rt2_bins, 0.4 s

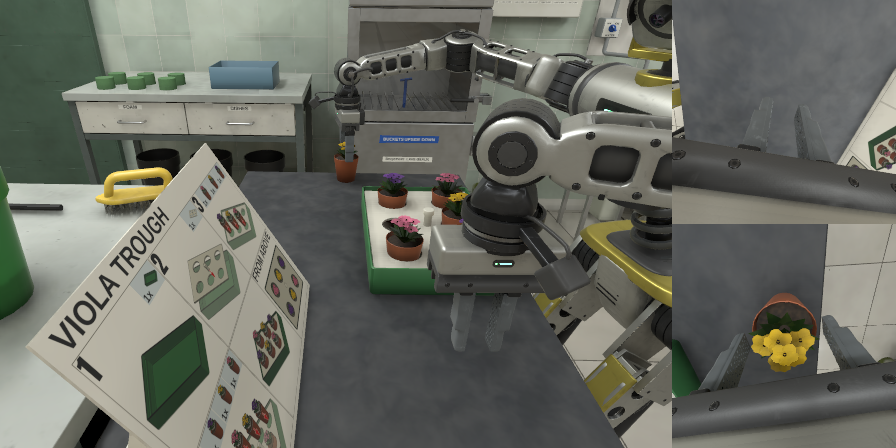R 490 -476 81, 0 0 -100, 2 -100 0, 78. L 469 320 151, 0 0 -100, 99 -12 0, 25. Base. Camera 658 640 466, -11 -87 -47, -99 12 1

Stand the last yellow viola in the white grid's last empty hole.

0 128 128 114 128 128 128 80 128 128 128 128 128 128 197 128 128 128
